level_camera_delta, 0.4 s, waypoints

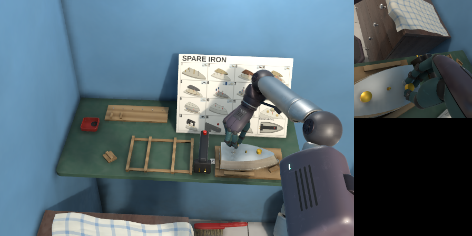R 208 1078 1055, 0 100 1, -77 1 -64, 10, tips 16 34 124, 24 58 125, 6 59 125, -10 43 56, -22 42 51. Base. Camera 2014, 0 67 74, 100 0 0

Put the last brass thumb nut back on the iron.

R488503489499446500490t501511497i499494498m501495498r500499500l501500501 B500500500
